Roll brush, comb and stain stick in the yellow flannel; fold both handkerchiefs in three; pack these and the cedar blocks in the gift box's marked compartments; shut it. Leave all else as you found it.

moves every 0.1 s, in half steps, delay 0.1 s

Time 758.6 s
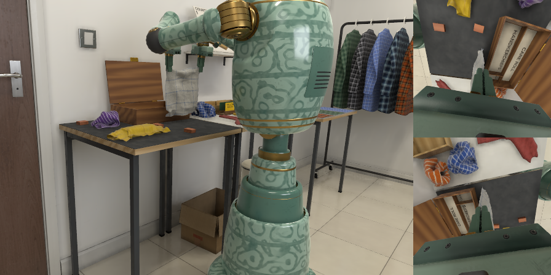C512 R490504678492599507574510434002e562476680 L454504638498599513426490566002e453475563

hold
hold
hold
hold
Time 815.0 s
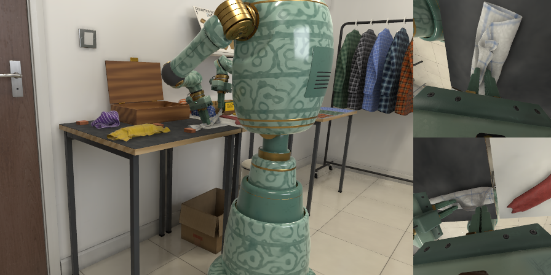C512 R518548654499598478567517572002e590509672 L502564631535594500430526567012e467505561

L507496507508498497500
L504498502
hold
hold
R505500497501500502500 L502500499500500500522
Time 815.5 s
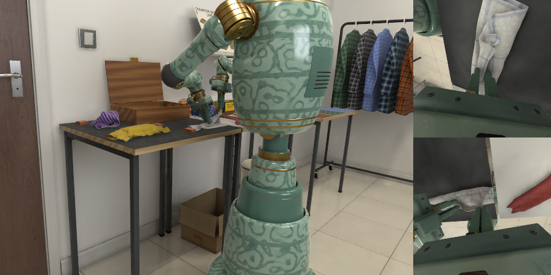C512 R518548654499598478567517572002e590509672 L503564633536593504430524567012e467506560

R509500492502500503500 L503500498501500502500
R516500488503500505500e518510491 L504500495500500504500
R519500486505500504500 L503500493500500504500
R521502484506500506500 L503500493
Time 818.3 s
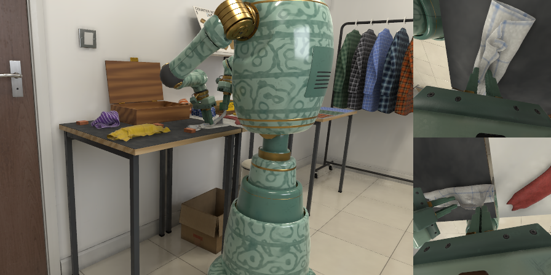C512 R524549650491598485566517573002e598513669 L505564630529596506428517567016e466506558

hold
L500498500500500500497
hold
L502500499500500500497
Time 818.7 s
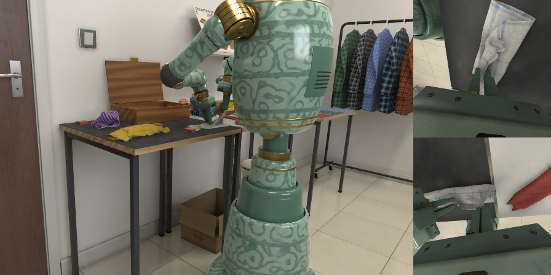C512 R523549650491598485566517573002e598513669 L504564630529596506428517567010e466506558

L502500499
L502498499500500500497
L500498500
hold
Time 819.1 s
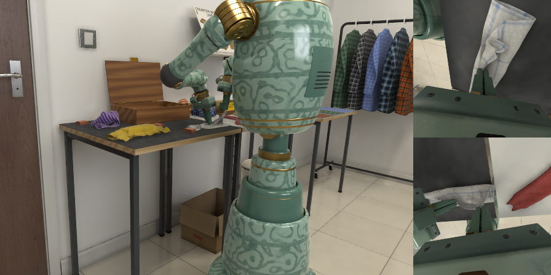C512 R523549650491598485566517573002e598513669 L505564630529596506428517567002e466506558

hold
R502500499500500500504
L502500499500500500504
R500498500
hold
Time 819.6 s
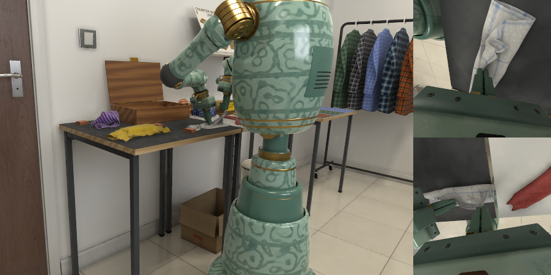C512 R524549650491598485566517573002e598513669 L505564630529596506428517567002e466506558

hold
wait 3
R497498502499500498500 L497490499
R493496504 L496482500
R488494507498498497500 L492474503
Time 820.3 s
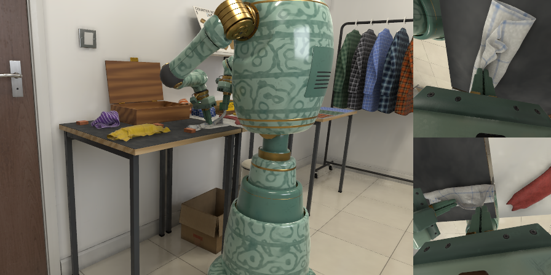C512 R523549650491598485566517573002e597513669 L504563630529596506428517567002e466506558

R485494510495498496500 L490468504
R483494511495500496500 L489464505
R483492511498500497500 L485466507
R484494512498500497500 L482466509
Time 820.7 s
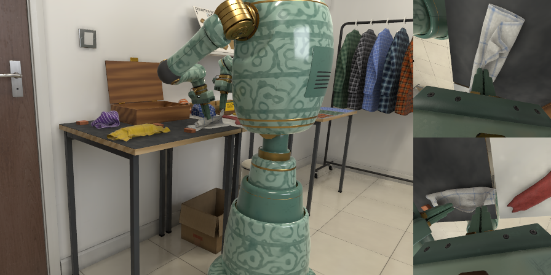C512 R520548653494598482566517573002e593511671 L502557631529596506428517567002e464502559

R482496513495500496500 L482470509
R482496513495500496500 L480472513499500498500
R484496512495500496500 L479474516498500497500
R488496510495498496500 L481478514498500497500
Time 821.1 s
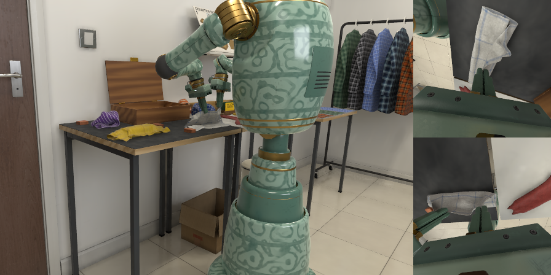C512 R516547655497598479567517572002e588509672 L498550633529595506428518567002e461498561

R489496509498498497500 L486482511
R490496506498500497500 L489486509499500498500
R493498504 L493490507
hold
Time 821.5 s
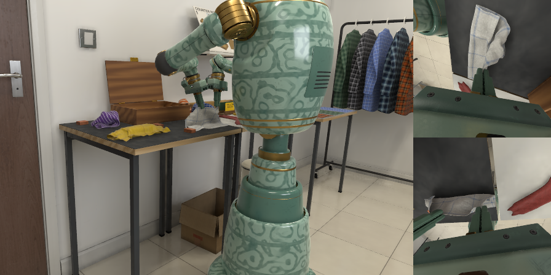C512 R513546657501597476567517572002e584507673 L494546636531595505429520567002e461495563

hold
hold
hold
R501490502500508500538
R503482501498516501500
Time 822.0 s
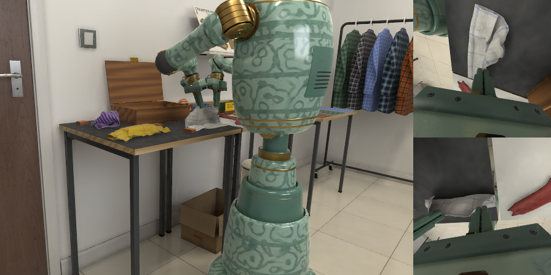C512 R513546658501597476567517572002e584507673 L494545637532595505429521567002e461494563

R503478501497524499500
R502480499496532498500e509494506
R499488498497534495500
R498494497496534493500
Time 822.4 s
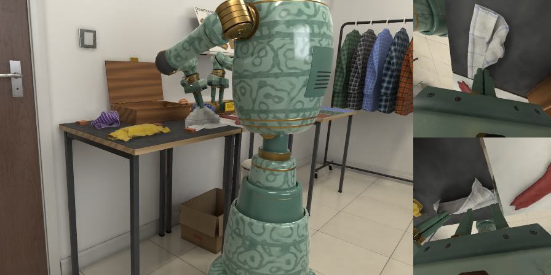C512 R513542658497597475579518559040e586505675 L494545637532595505429521567002e461494563

R500496496495534492500
R501496497495532492500
R499498498495532492500
R498498497495534492500
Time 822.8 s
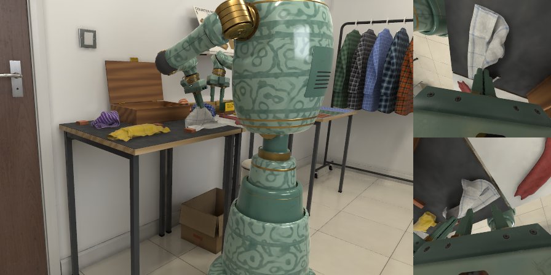C512 R513541658496596472592514536040e586504676 L494545637532595504429521567002e461494563

R500498496495534492500
R500498496496534490500
R498498497496534490500
R498498497495532492500e502502499
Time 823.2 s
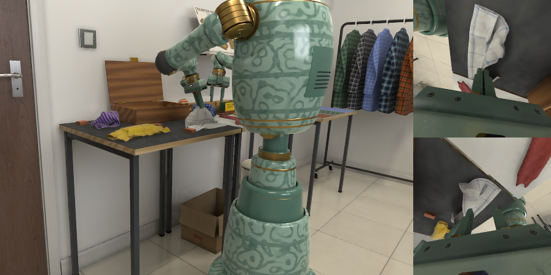C512 R512541657495595470599509510040e587502677 L494545637532595504429521567002e461494563

R498498497495532492500
R498500497495534492500
R498498497495534492500
R498498497495532492500
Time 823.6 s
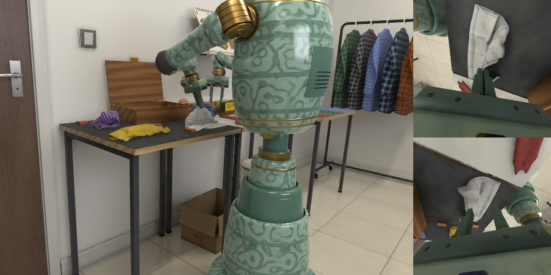C512 R512541656493594468599502484040e587502677 L494545637532595505429521567002e461494563

R498498497496532493500
R498498497496534493500
R498500497495534492500
R498500497495532492500
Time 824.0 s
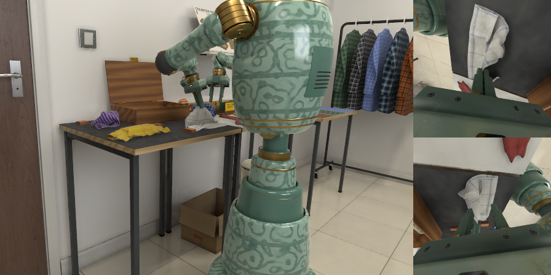C512 R511540656490594467591495459040e588501678 L494545637532595505429521567002e461494563

R498498497495528492500
R499498498496524493500
R499498498498518497500
R501498497499512498500
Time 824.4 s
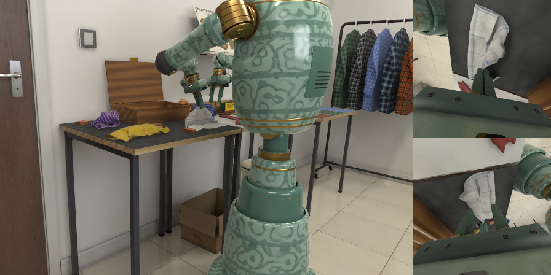C512 R511540655488593466579488440040e589500679 L494545637532595505429521567002e461494563

R501498497499506498500
hold
R500500500
hold
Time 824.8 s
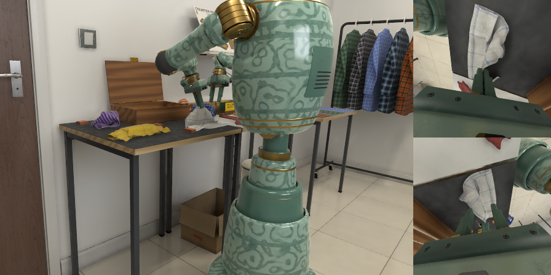C512 R511540655488593466575486436040e589500679 L494545637532595505429521567002e461494563

hold
R501500497 L502498496502500503500
R500500496499500498500 L506498491508500509500
R500502493498500497500 L510500486513498513500
R502504492 L514498484515496516500
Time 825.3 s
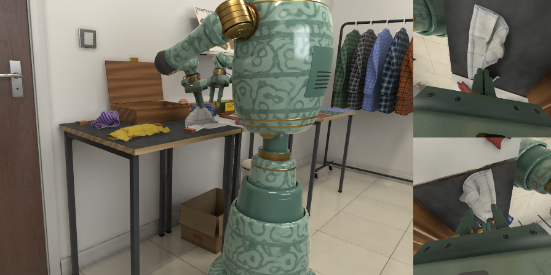C512 R510541655488593465575486436040e589500679 L495545636528596507428516567002e460495562

R500504493498500497500 L515498483516496518500
R501504494 L515502483516498518500
R500504493496498498500 L515504486516498518500
R502504492 L514504484516498518500
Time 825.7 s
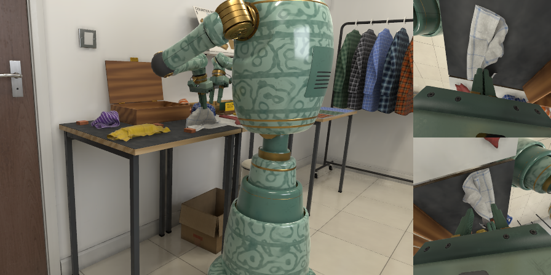C512 R511542653490593464575483436040e588500679 L498546632515597520425498566002e458497557

R501502494499500498500 L512504485515498516500
R501502494498500497500 L511504488514498515500
R501502494 L509502492509498511500
L506502494507498507500
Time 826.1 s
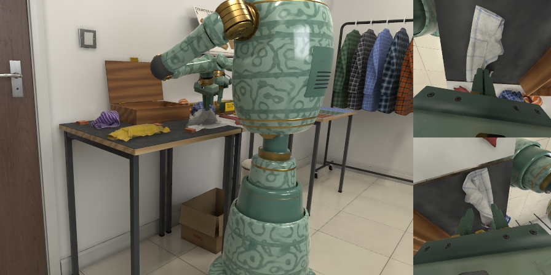C512 R511542652492592462575480437040e587500678 L500547630502595531425481564002e458499553

L505500497
hold
hold
hold
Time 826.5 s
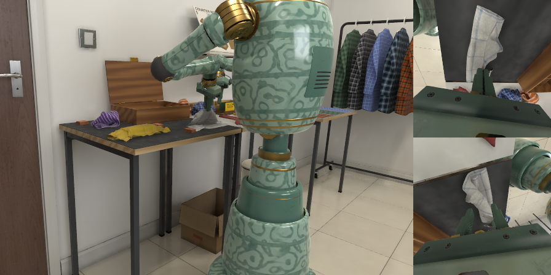C512 R511543652493592461575480437040e587501678 L501547629499594534426476562002e458500553

hold
R501492502499500503500e505506497 L496486500
R502482506498502508500 L492470503
R502472511495502515500 L490454506497500499500
R503466512493502516500 L486442509496500498500
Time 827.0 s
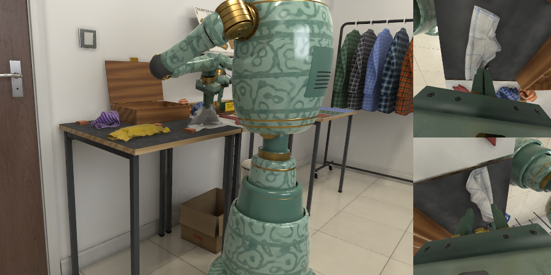C512 R511540653488591460575482437040e588501678 L500543629499594534426477563002e457498553

R501462513493504516500 L485438507e486464511
R501462513495504518500 L483438506498500497500e486464509
R500466512493502516500 L483438506499500498500e486460511
R497470511491502515500 L484436508501500502500
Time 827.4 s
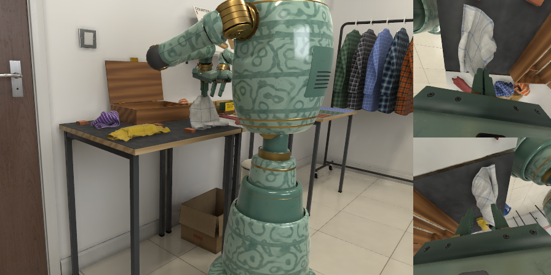C512 R511532656476587457576489436040e595500679 L496529631501595532425479563002e454490556

R496472509489502516500 L483436506
R497474507487502517500 L483436506501500502500
R497474507487502517500 L483438506
R497472507489502516500 L484436505501500502500
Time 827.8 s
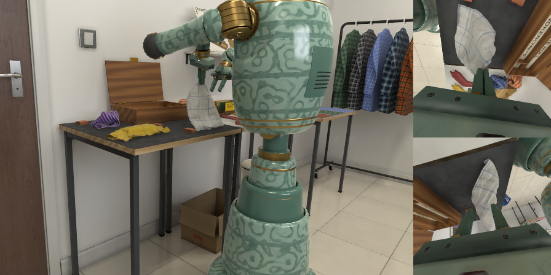C512 R510526658465579450576493435040e599501679 L493515632500594533425478563002e451480558

R495472508489504516500 L483436503502500503500
R495472508489502516500 L483436503503500505500
R496472509489502516500 L485436502505498504500e496460500
R496474509488502515500 L486436500505498504500e494462499
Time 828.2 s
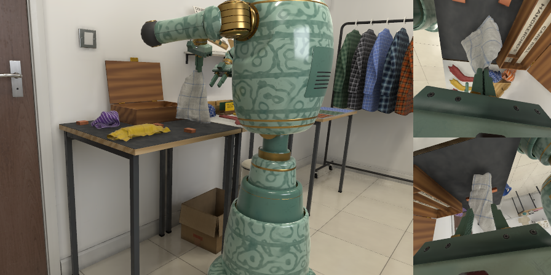C512 R509520660454569444575497434040e603501678 L489501634497594535426475562002e449469558

R495476508490502514500 L487444499505500504500
R497478507491502513500 L490454499503500505500
R499482506492502510500 L493464500
R499488503495500508500 L497474499501500502500
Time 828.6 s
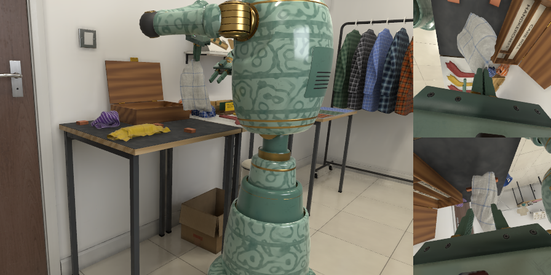C512 R509515662447560440574499433040e605503678 L486489633494593537427471561002e448461558

R500494500498500504500 L500486500
hold
hold
hold
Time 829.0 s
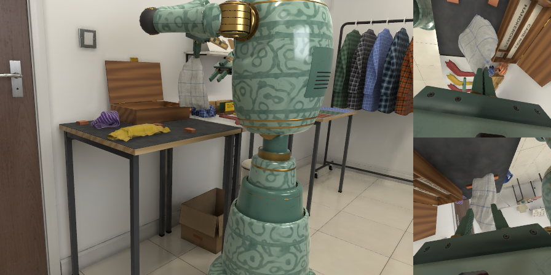C512 R508514662445557439574500433040e606503677 L486487633494592538427470561002e448458558

hold
hold
hold
hold
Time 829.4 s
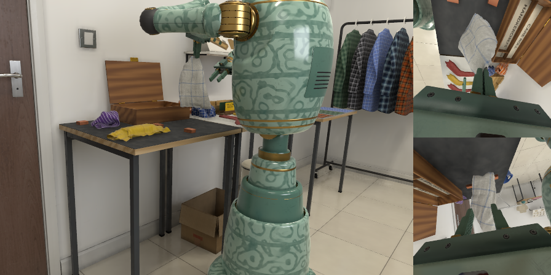C512 R508514662445557439574500433040e606503677 L486487633494592538427470561002e448458558

hold
L499498498
hold
hold
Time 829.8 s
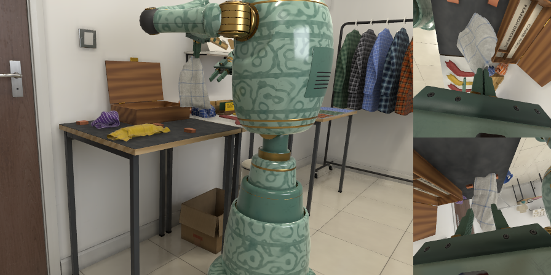C512 R508514662445557439574500433040e606503677 L486487633494592538427470561002e448458558

hold
hold
hold
hold
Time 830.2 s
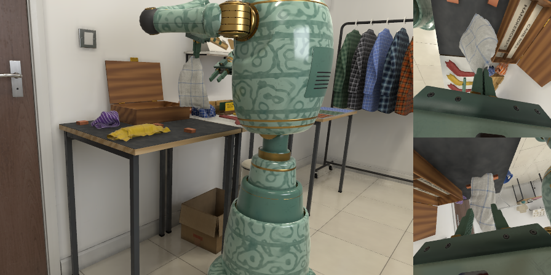C512 R508514662445557439574500433040e606503677 L486487633494592538427470561002e448458558

hold
hold
hold
hold
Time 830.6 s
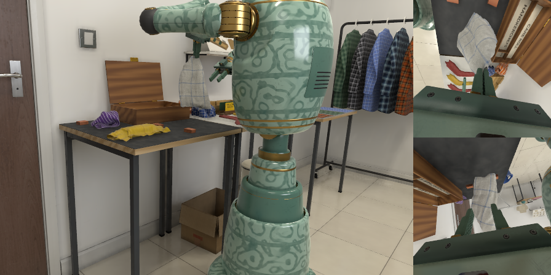C512 R508514662445557439574500433040e606503677 L486487633494592538427470561002e448458558

hold
hold
hold
hold
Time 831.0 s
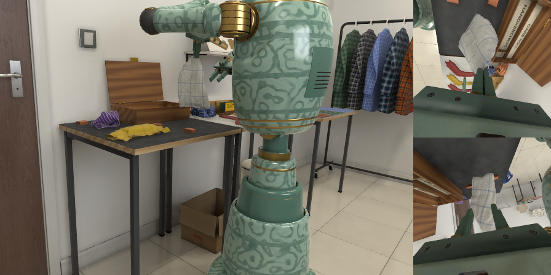C512 R508514662445557439574500433040e606503677 L486487633494592538427470561002e448458558

hold
hold
hold
hold
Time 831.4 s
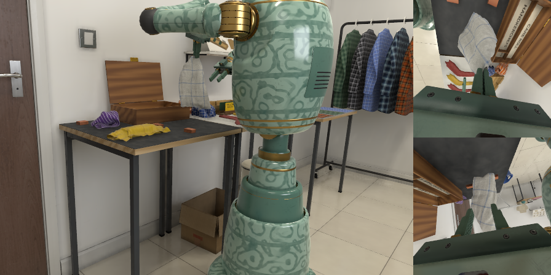C512 R508514662445557439574500433040e606503677 L486487633494592538427470561002e448458558

hold
hold
hold
hold
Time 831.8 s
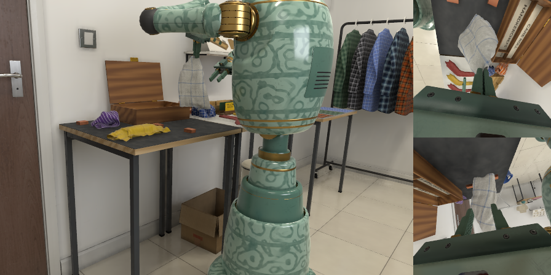C512 R508514662445557439574500433040e606503677 L486487633494592538427470561002e448458558

hold
hold
hold
hold
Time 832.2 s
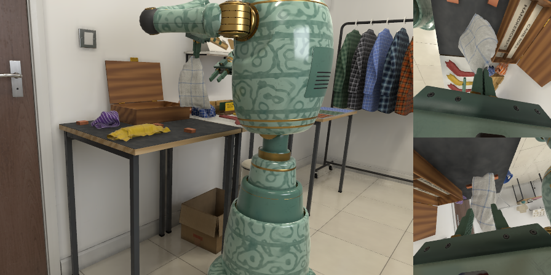C512 R508514662445557439574500433040e606503677 L486487633494592538427470561002e448458558

hold
hold
hold
hold
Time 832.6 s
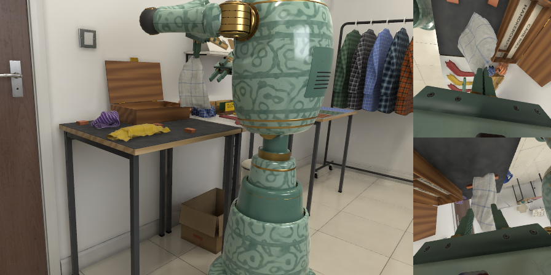C512 R508514662445557439574500433040e606503677 L486487633494592538427470561002e448458558

hold
hold
hold
hold
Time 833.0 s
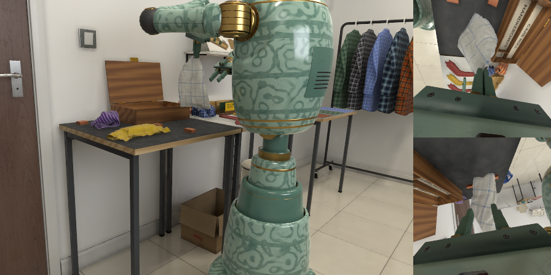C512 R508514662445557439574500433040e606503677 L486487633494592538427470561002e448458558

hold
hold
hold
R499498498500498500500 L500500500502506503500
L500500500502514506500
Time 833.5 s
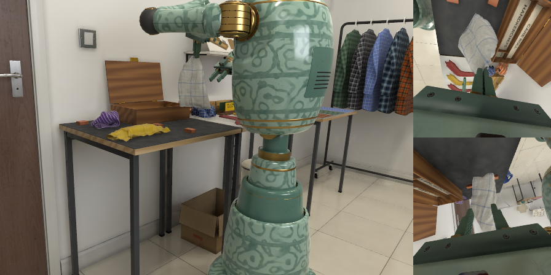C512 R508514662445558439574500433040e606503677 L486487633494592538427470561002e448458558

R498496501498496501500 L500498500500522507500
R498494501497494502500 L498498501498530508500
R498494501497492502500 L498500501497532511500
R497496502498494501500 L497500499499532513500
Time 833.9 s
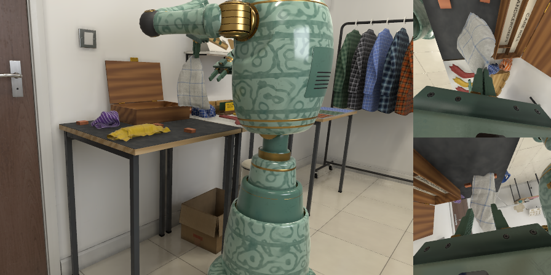C512 R508513662447556436577499436040e604503678 L485487634495592538442466574002e448460558

R498496501498494501500 L499498498499532510500e503520501
R498494501497494502500 L499498498499532510500
R498494501497494502500 L498500501499532510500
R498496501498494501500 L498500501499532510500
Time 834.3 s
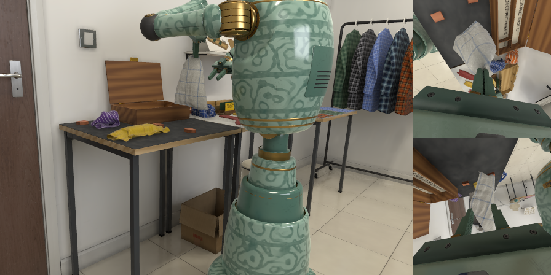C512 R507512663450554432580499440040e602502678 L485487634497592538465463586002e448464558

R498494501498494501500 L498498501499532510500
R498494501498494501500 L499500498497532511500
R498494501498494504500 L499500498499532510500
R499496503498492504500 L498498501499532510500
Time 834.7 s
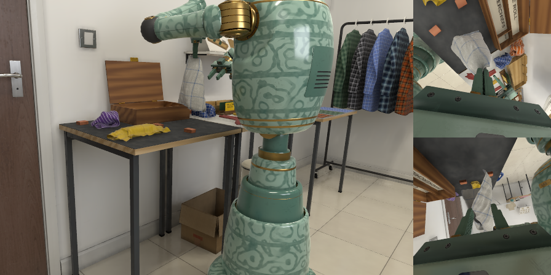C512 R507511663452552429583499444040e599501678 L485487634499593537490463592002e449466559

R499496503498492501500 L498498501499532510500
R497494502498494501500 L499500498499532510500e504516507
R498494501497494502500 L499500498500532512500
R498496501497494502500 L497500499499532513500
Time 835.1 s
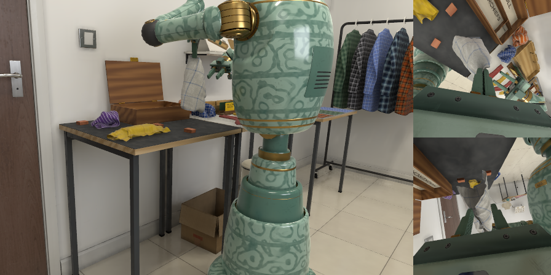C512 R506511664456550426586500448040e597501679 L484487634502593536516464592002e449469559

R498494501498494501500 L498498501497532511500
R498494501498494501500 L499498498499530510500
R498496501498494501500 L499500498500528507500
R498496501498496501500 L499500498500524507500
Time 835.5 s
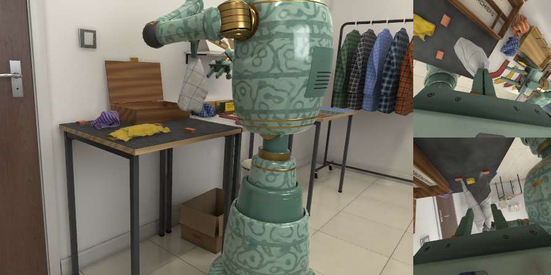C512 R506510664459548423588500453040e594500679 L484487634502594535540467585002e450470560

R498496501498498501500 L500498500499518506500
R500498500498498501500 L500498500499512506500
L500498500499506503500
hold
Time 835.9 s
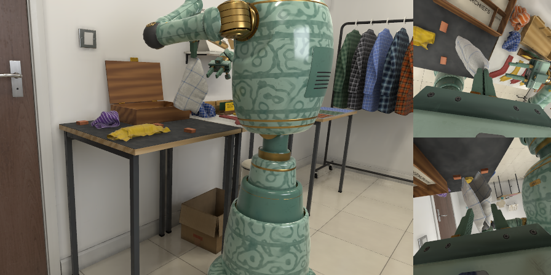C512 R506509665460547421589500454040e593500680 L483487634503594534552470580002e450471561

hold
R502498499
hold
hold
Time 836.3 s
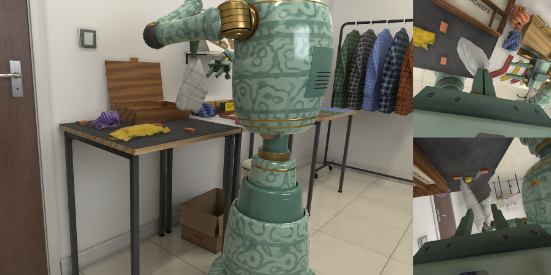C512 R506509665460547421589500454040e593500680 L483487634503594534552470580002e450471561

hold
hold
hold
hold
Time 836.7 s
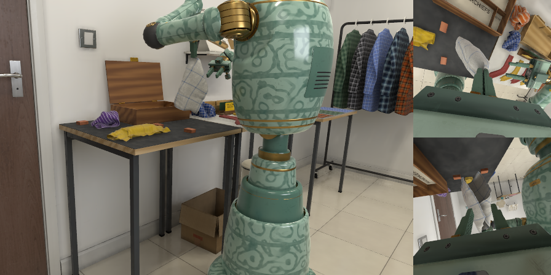C512 R506509665460547421589500454040e593500680 L483487634503594534552470580002e450471561

hold
hold
hold
hold
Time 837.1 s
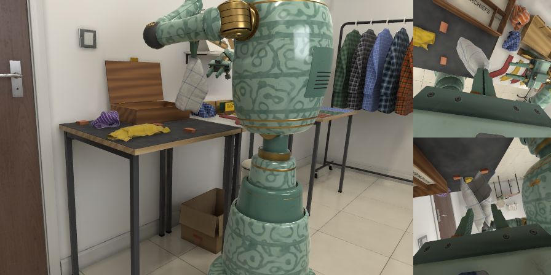C512 R506509665460547421589500454040e593500680 L483487634503594534552470580002e450471561

hold
hold
hold
hold
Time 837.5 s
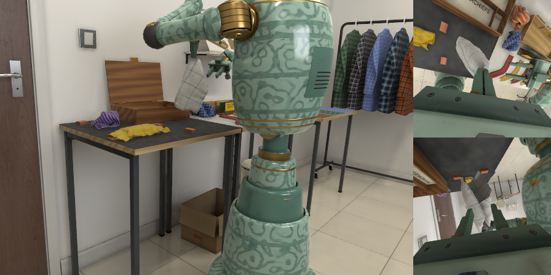C512 R506509665460547421589500454040e593500680 L483487634503594534552470580002e450471561

hold
hold
hold
hold
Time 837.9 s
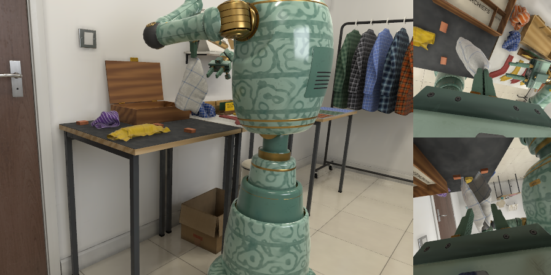C512 R506509665460547421589500454040e593500680 L483487634503594534552470580002e450471561

hold
hold
R499500498500500500496
R492506495498504501500 L500494500
R484514493497510502500 L500488500
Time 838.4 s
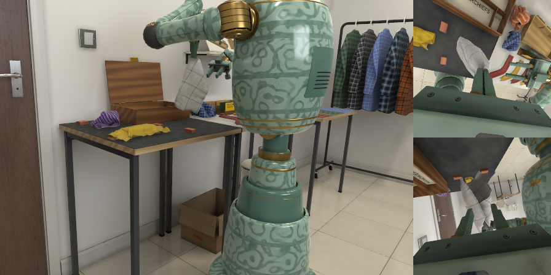C512 R506509665460547421589500454038e592500680 L483487634503594534552470580002e450471561

R476522489496516505500 L502482499
R469528484496522505500 L501478497
R465530482493524504500 L501474497
R466530484493524504500 L502474499e500484504
